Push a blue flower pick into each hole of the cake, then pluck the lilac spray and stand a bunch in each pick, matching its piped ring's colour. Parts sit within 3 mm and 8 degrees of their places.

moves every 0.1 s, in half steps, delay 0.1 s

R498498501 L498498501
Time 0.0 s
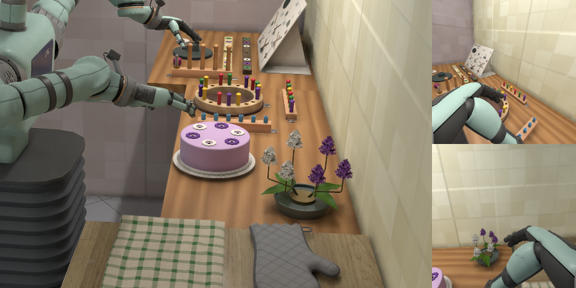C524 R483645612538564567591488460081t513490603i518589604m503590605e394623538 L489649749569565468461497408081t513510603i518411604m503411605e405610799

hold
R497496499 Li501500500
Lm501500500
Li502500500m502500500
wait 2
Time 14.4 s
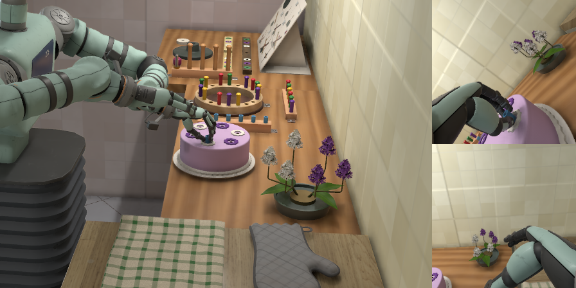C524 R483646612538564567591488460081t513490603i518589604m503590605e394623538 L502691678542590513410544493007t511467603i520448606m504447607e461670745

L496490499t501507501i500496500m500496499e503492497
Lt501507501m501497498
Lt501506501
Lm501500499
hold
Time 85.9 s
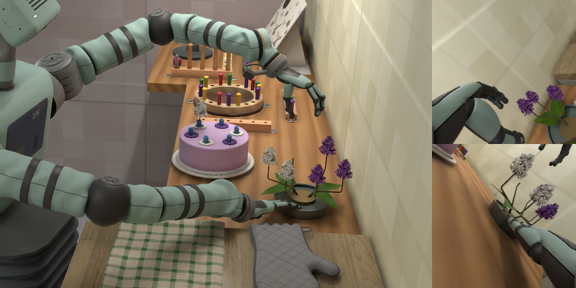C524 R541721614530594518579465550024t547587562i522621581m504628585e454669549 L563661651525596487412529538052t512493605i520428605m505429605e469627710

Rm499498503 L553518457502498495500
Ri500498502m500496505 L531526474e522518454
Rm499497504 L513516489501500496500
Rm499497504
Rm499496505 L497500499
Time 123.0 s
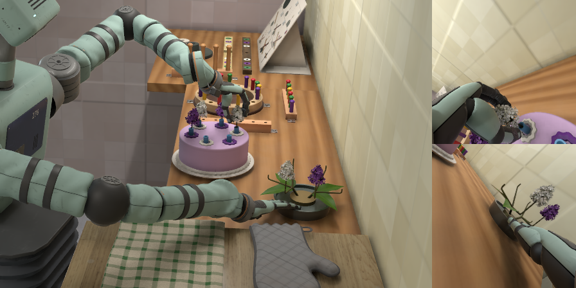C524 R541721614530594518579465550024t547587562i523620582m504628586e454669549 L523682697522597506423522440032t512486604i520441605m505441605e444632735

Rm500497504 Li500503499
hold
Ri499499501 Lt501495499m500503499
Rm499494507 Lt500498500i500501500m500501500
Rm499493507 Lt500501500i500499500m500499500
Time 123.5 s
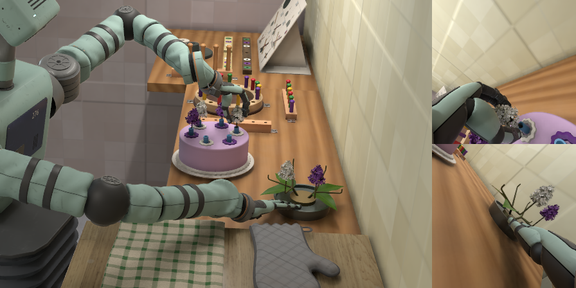C524 R541721614530593519579464550025t547587562i522620582m504630585e454669549 L523683697523597506423522440033t512486604i521441605m505441605e444632735

Ri500501500 Lt500501500m500498500
Rm500494506 Lt500502500i500498500m500498500
Rm500497503 Lt500502500i500497500m500497500
Ri501500500 Lt500505500i500493500m500493500
Ri500498502 Lt501507500i499489500m500490500
Ri501499501m500497503 Lt501504500
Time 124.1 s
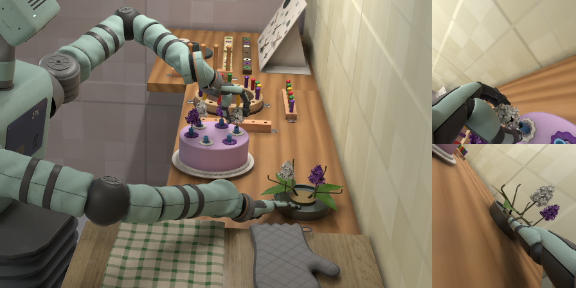C524 R541721614530593519579464550025t547587562i522622580m503628586e454669549 L523683697522597506423522440040t512490604i521437605m505436606e444632735

Lt501501500
Ri500498502m500498502
Ri500499501
Ri500498502
Ri500499501
Ri500498502
Ri501498500
Ri500497501
Ri501498500 L497494499
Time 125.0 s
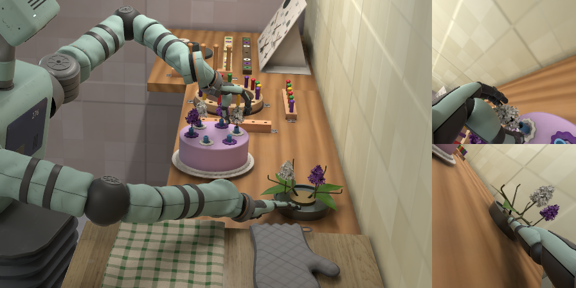C524 R541721614530593519579465550025t547587562i522621581m504628586e454668549 L523683697522597506423522440052t513493604i520428605m505429606e444632735

Ri500499499m500498503 L497476497
Ri500502497 L496454495500502500500
Ri500501501 L502440480502508499500
Ri500502500m500497503 L508440461502516499500
Rm500498503 L520460434503526497500
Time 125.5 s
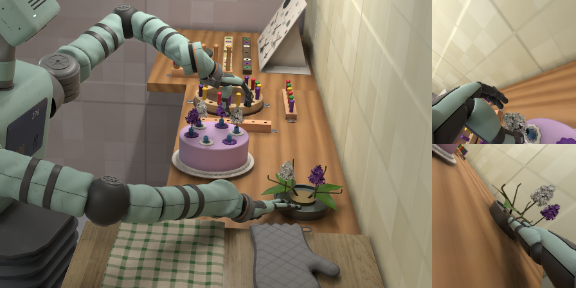C524 R541721614530594518579465550025t547587562i523620580m504630584e454669549 L523676697522597506422522441052t513493604i520428605m505429606e443630735

Ri500499501m500497503 L529484412503532497500e548498469
Rm500496504 L535498404504532499500e558504461
L535500404503532497500
Ri499499502 L535502404503534497500
Rm500496504 L533500404503534497500
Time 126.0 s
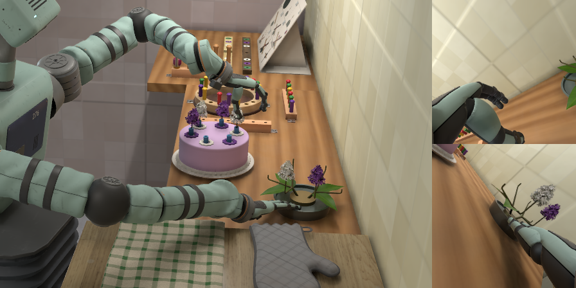C524 R541721614530594518579465550025t547587562i523621581m504629585e455669549 L530670676525597503410524464052t513493604i520428605m505429606e456631727

Rm500496505 L533502404503534497500
Ri500499501 L534502402503534497500
Ri500498502 L534502402503534497500
L533502404503534497500
L531504411503532497500e536512445
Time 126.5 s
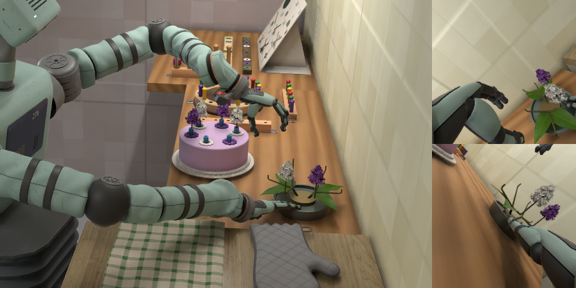C524 R541721614530594518579465550025t547587562i522621581m504629586e455669549 L541671647527596498404527498052t513493604i520428605m505429606e470635713

Rm499496504 L528508423501528497500
L523516444501522497500
L516526465501516497500
L507516485
L501504496499502498500
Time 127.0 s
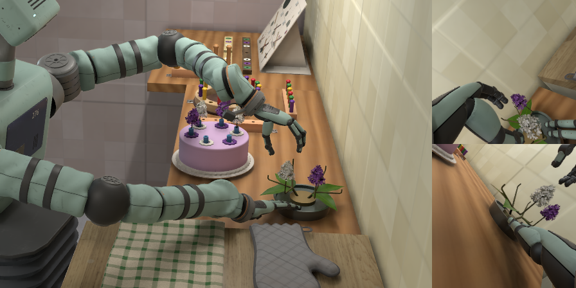C524 R541721614530594518579465550025t547587562i522620582m503629586e454668549 L548676629527596494406528521052t513493604i520428605m505428606e477639701

hold
hold
L497512499t500502500i500498500m500498500
Rm500497503 L499530496
Ri500500501 L502540495
